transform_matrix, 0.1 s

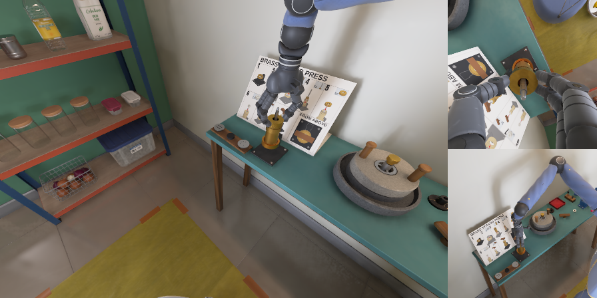R 717 -35 183, 0 0 -100, -44 90 0, 47, tips 0 -35 176, 15 34 178, -15 35 178. Camera 151 12 570, 68 18 -71, 24 -97 -1
matrix: -0.899 -0.439 0.000 0.717 -0.439 0.899 0.002 -0.035 -0.001 0.002 -1.000 0.183; gripper: 0.047; thumb: 0.000 -0.035 0.176; index: 0.015 0.034 0.178; middle: -0.015 0.035 0.178

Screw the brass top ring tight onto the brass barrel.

matrix: -0.999 -0.035 0.000 0.716 -0.035 0.999 0.003 -0.033 0.000 0.003 -1.000 0.183; gripper: 0.032; thumb: 0.000 -0.006 0.166; index: 0.015 0.012 0.171; middle: -0.015 0.013 0.172
